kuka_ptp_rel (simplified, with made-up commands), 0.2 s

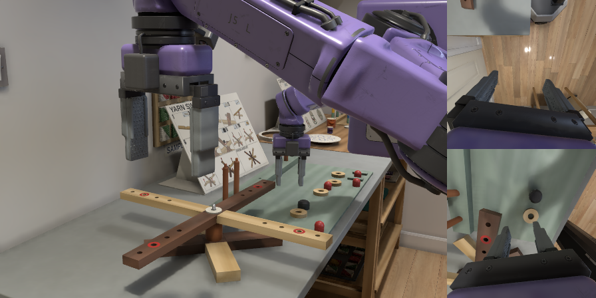R joints 37 66 116 131 -88 -103 -19, 349 -222 106, 0 0 -100, -92 -38 0, 48. L joints 116 120 92 127 25 159 -164, 260 500 354, 0 0 -100, -98 21 0, 94. Torso joints 825. Base. Camera -24 935 490, 43 -87 -24, -90 -44 0

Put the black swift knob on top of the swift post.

R: PTP_REL {A1 -3.65, A2 5.34, A3 -0.23, A4 -0.19, A5 -4.31, A6 8.21, A7 -7.41}
L: PTP_REL {A1 0.05, A2 0.00, A3 -0.09, A4 0.02, A5 -0.01, A6 -0.04, A7 0.05}
